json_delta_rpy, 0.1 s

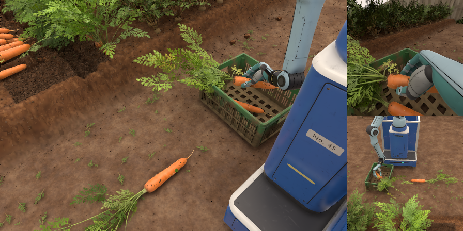R 691 -260 154, 61 24 -76, 49 -87 11, 36, tips 17 18 148, 25 71 150, 5 72 149, -15 70 145, -34 68 130. Camera 220 560 915, 52 -41 -75, -65 -76 -4

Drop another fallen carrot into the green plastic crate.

{"arm": {"position": {"x": 0.3, "y": -0.2, "z": -11.8}, "grip": 0.18, "thumb": {"thumb_x": 0.0, "thumb_y": -12.1, "thumb_z": 3.0}, "index": {"index_x": 0.4, "index_y": 6.8, "index_z": 2.7}, "middle": {"middle_x": -0.2, "middle_y": 3.1, "middle_z": 1.1}, "ring": {"ring_x": -0.1, "ring_y": 1.2, "ring_z": 0.6}, "little": {"little_x": -1.3, "little_y": 0.2, "little_z": -0.3}}}
